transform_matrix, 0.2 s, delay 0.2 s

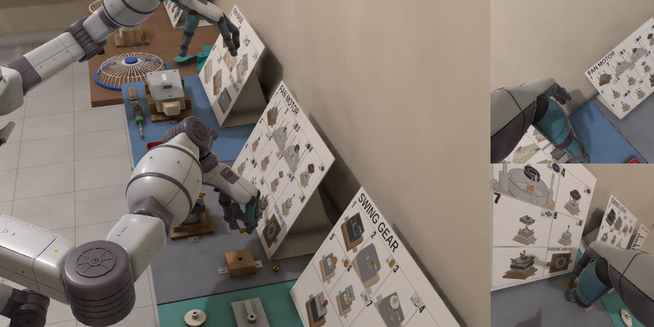R 774 -86 71, 5 -3 -100, 83 -56 5, 10, tips 21 36 153, 24 77 155, 9 55 84. L 709 397 321, 0 0 -100, -100 0 0, 119, tips 22 14 152, 30 -130 154, 6 -130 154. Camera 737 -1275 1004, 3 84 -54, 100 -5 -2
right matrix: 0.557 0.829 0.045 0.774 0.830 -0.557 -0.026 -0.086 0.003 0.053 -0.999 0.071; gripper: 0.010; thumb: 0.021 0.036 0.153; index: 0.024 0.077 0.155; middle: 0.009 0.055 0.084
left matrix: 0.000 -1.000 0.000 0.709 -1.000 0.000 0.000 0.397 0.000 0.000 -1.000 0.321; gripper: 0.119; thumb: 0.022 0.014 0.152; index: 0.030 -0.130 0.154; middle: 0.006 -0.130 0.154

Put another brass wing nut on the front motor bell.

right matrix: 0.576 0.816 0.045 0.726 0.817 -0.576 -0.025 -0.066 0.006 0.051 -0.999 0.126; gripper: 0.000; thumb: 0.021 0.042 0.152; index: 0.025 0.071 0.153; middle: 0.009 0.055 0.083
left matrix: 0.001 -1.000 0.000 0.709 -1.000 -0.001 0.000 0.397 0.000 0.000 -1.000 0.321
